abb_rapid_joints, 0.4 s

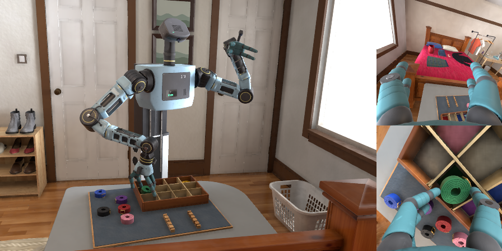R joints -24 51 -15 120 40 -91 12, 234 -320 74, -21 -8 -97, 91 34 -23, 53, tips 18 -5 130, 19 64 131, -19 92 115, -19 -28 131. L joints 58 41 4 140 -108 88 -49, 407 157 711, 80 -59 -13, -56 -80 21, 112, tips 19 66 131, 19 -66 131, -19 -66 131, -19 66 131. Torso joints 761. Base. Camera 1416 -1171 739, -69 68 -24, 69 72 4
T_ROB_R: MoveAbsJ [-23.8,50.9,-14.5,119.7,39.5,-90.8,11.7], vmax, fine, tool0;
T_ROB_R: g_MoveTo 52.8;
T_ROB_R: Set_thumb [18.5,-5.1,129.7];
T_ROB_R: Set_index [18.6,63.9,131.2];
T_ROB_R: Set_middle [-18.6,91.9,115.0];
T_ROB_R: Set_ring [-18.6,-27.9,131.0];
T_ROB_L: MoveAbsJ [58.1,40.6,3.9,139.8,-107.8,88.5,-49.2], vmax, fine, tool0;
T_ROB_L: g_MoveTo 111.7;
T_ROB_L: Set_thumb [18.6,66.1,131.0];
T_ROB_L: Set_index [18.6,-66.1,131.0];
T_ROB_L: Set_middle [-18.6,-66.1,131.0];
T_ROB_L: Set_ring [-18.6,66.1,131.0];
Set_torso [760.7];
Set_base [0.0,0.0,0.0];

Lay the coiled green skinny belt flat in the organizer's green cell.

T_ROB_R: MoveAbsJ [-22.5,49.0,-17.2,115.5,37.2,-87.9,10.5], vmax, fine, tool0;
T_ROB_R: g_MoveTo 38.0;
T_ROB_R: Set_thumb [18.5,-1.0,127.8];
T_ROB_R: Set_index [18.6,55.4,133.8];
T_ROB_R: Set_middle [-18.6,91.7,115.6];
T_ROB_R: Set_ring [-18.6,-28.3,130.9];
Set_base [-0.1,0.0,0.0];
